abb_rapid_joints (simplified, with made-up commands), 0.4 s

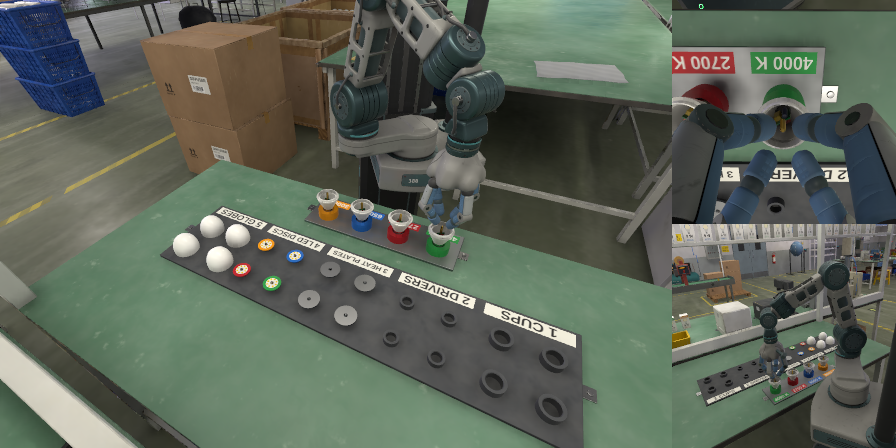R joints 77 -106 10 117 0 52 16, 385 -2 106, 0 0 -100, 97 23 0, 26, tips 0 -22 158, 23 0 158, 0 23 158, -22 0 158. Torso joints 538. Base. Camera 926 -264 575, -75 3 -66, 7 100 -3
MoveAbsJ [77.5,-106.5,10.0,117.5,0.1,52.5,15.9], v10, fine, tool0;
g_MoveTo 26.4;
Set_thumb [0.0,-22.4,157.9];
Set_index [23.0,0.0,157.8];
Set_middle [0.0,23.0,157.8];
Set_ring [-22.2,0.0,157.7];
Set_torso [537.8];
Set_base [0.0,0.0,0.0];

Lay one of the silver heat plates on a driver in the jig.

MoveAbsJ [77.7,-104.6,8.7,116.3,0.0,55.0,13.8], v40, fine, tool0;
g_MoveTo 50.8;
Set_thumb [0.0,-35.4,157.9];
Set_index [36.0,0.0,157.8];
Set_middle [0.0,36.0,157.8];
Set_ring [-35.2,0.0,157.7];
